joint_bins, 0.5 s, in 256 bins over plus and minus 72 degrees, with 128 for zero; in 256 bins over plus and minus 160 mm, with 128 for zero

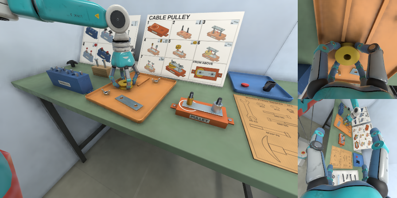R joints 2 69 30 136 128 -67 60, 297 -252 317, 24 88 -40, 97 -24 4, 126, tips 0 -73 123, 72 0 123, 0 72 123, -72 0 123. L joints 50 70 -57 105 -102 82 15, 432 366 21, -1 1 -100, 87 -49 -1, 52, tips 0 32 123, 31 0 123, 0 -33 123, -32 0 123. Torso joints 412. Base. Head 35 34. Camera 149 51 222, 68 48 -56, 57 -82 0

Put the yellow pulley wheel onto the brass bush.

128 128 128 128 128 128 128 255 128 128 128 128 128 128 128 128 128 128 128 128 132 131 131 131 134 134 129 65 128 119 126 120 128 124 128 140 125 137 128 125 128 128 128 128 128 128
